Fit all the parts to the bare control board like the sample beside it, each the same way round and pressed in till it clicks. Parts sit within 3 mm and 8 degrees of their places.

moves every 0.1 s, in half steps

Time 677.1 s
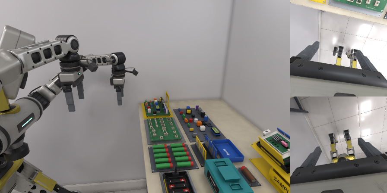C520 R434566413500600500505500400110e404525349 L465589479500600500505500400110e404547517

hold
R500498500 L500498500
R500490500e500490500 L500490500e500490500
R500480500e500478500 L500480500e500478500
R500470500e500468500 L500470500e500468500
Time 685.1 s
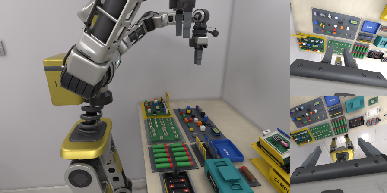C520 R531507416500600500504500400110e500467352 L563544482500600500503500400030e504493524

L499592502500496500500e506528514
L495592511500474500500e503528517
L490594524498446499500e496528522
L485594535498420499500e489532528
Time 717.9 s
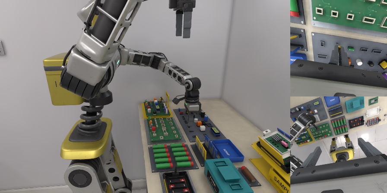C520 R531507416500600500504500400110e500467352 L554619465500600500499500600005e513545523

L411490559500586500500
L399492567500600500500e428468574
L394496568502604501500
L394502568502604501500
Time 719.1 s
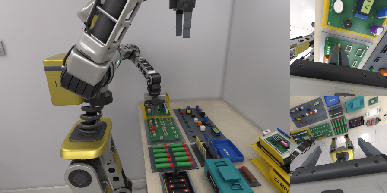C520 R531507416500600500504500400110e500467352 L510620493501600500600499508005e475536550

L503508499501500503500
L504516500
L502522501
L499522502
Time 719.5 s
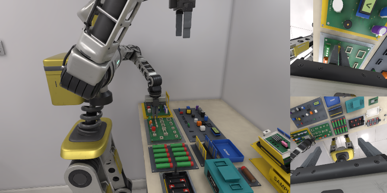C520 R531507416500600500504500400110e500467352 L510622493499600500600501508005e477537549

L499524502
L499532502
L499536502
L499532502
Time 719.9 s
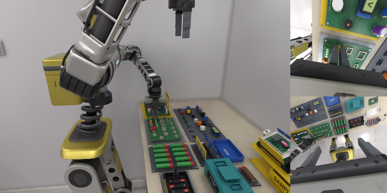C520 R530507416500600500504500400110e500467352 L510624493500600500600500508005e477537549

hold
hold
hold
L499514502
L500500500
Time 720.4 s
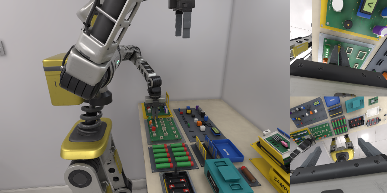C520 R531508416500600500504500400110e500467352 L510624493500600500600500508005e477538549

L500496500
hold
hold
hold
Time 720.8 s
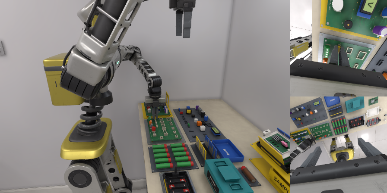C520 R531507416500600500504500400110e500467352 L510624493500600500600500508005e477538549

L500498500500500500510
L500500500
hold
L500496500
